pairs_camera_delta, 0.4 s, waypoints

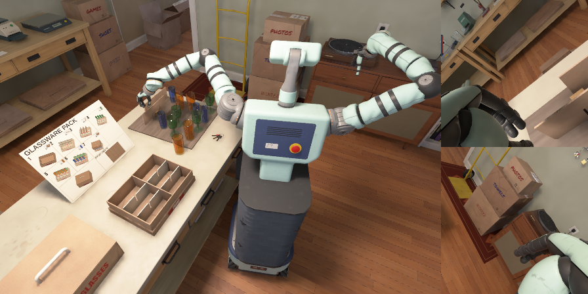R 665 -385 1230, 1 70 71, 15 -70 69, 81, tips 13 -10 103, 18 89 104, 3 90 105. L -417 -233 1398, 2 70 71, 97 16 -19, 14, tips 13 -26 104, 18 -53 105, 4 -52 105. Base. Camera 1768, -1 -70 -71

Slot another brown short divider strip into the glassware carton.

R: position x=+0 y=+0 z=+0 rotation rx=+0.0 ry=+0.1 rz=+0.0 | L: position x=-13 y=-5 z=+82 rotation rx=+0.4 ry=+6.7 rz=+7.2 grip=+1 thumb thumb_x=+0 thumb_y=+0 thumb_z=+0 index index_x=+0 index_y=+0 index_z=-1 | base forward=+0 left=+0 turn_left=+0.0
